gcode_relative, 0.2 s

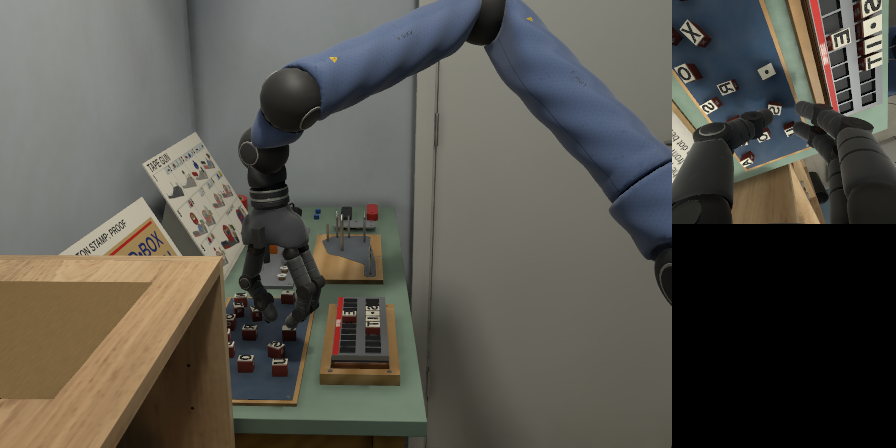R 639 -538 88, -6 6 -100, -68 73 9, 26, tips 0 -26 177, 15 23 178, -15 23 178. Base. Camera 875 384 523, -32 -90 -29, -94 34 -1

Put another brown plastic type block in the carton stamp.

G91 G1 X10.2 Y-3.5 Z-13.1 A-0.8 B-0.4 C-3.8 S26.5
